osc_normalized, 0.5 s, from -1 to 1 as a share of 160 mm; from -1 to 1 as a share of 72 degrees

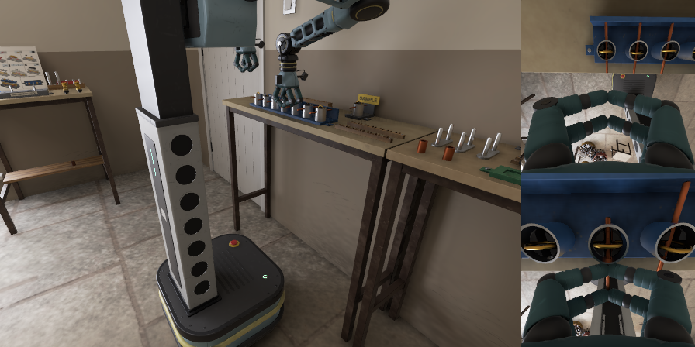R 338 15 852, -1 0 -100, 0 -100 0, 0, tips 19 -6 109, 19 6 109, -19 6 109, -19 -6 109. L 325 266 960, 0 0 -100, 0 -100 0, 0, tips 19 6 109, 19 -7 109, -19 -7 108, -19 6 108. Base. Camera -314 -755 1063, 51 74 -43, 82 -57 -1

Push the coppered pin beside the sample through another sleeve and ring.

[0.000, 0.000, 0.000, 0.000, 0.000, 0.000, 0.85, 0.000, -0.102, 0.043, 0.000, 0.125, 0.069, 0.000, 0.125, 0.068, 0.000, -0.119, 0.062, 0.000, 0.000, 0.000, 0.000, 0.000, 0.000, 1.00, 0.000, 0.000, 0.000, 0.000, 0.000, 0.000, 0.000, 0.000, 0.000, 0.000, 0.000, 0.000, 0.000, 0.000, 0.000]
